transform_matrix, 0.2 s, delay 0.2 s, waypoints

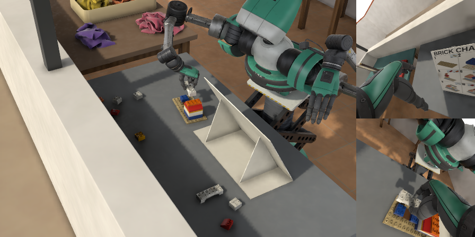R 393 -200 88, -3 0 -100, -94 35 3, 14, tips 15 26 124, 16 66 125, 6 44 63, -10 42 56, -22 41 51. L 390 423 337, 0 0 -100, -91 -42 0, 96, tips 15 12 123, 21 -106 124, 4 -106 125, -13 -107 122, -28 -104 102. Base. Camera 1432 1006 1189, -49 -60 -63, -78 63 0
right matrix: -0.353 -0.935 -0.027 0.393 -0.936 0.353 -0.001 -0.200 0.011 0.025 -1.000 0.088; gripper: 0.014; thumb: 0.015 0.026 0.124; index: 0.016 0.066 0.125; middle: 0.006 0.044 0.063; ring: -0.010 0.042 0.056; little: -0.022 0.041 0.051
left matrix: 0.421 -0.907 -0.001 0.390 -0.907 -0.421 0.002 0.423 -0.002 0.000 -1.000 0.337; gripper: 0.096; thumb: 0.015 0.012 0.123; index: 0.021 -0.106 0.124; middle: 0.004 -0.106 0.125; ring: -0.013 -0.107 0.122; little: -0.028 -0.104 0.102
base: 0.000 0.000 0.000

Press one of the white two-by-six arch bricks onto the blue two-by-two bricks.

right matrix: -0.317 -0.948 -0.015 0.418 -0.948 0.317 0.011 -0.189 -0.006 0.018 -1.000 0.074; gripper: 0.000; thumb: 0.019 0.060 0.111; index: 0.021 0.035 0.111; ring: -0.010 0.043 0.056; little: -0.021 0.041 0.052
left matrix: 0.415 -0.910 0.001 0.390 -0.910 -0.415 0.007 0.423 -0.006 -0.003 -1.000 0.338
base: 0.000 -0.001 0.000
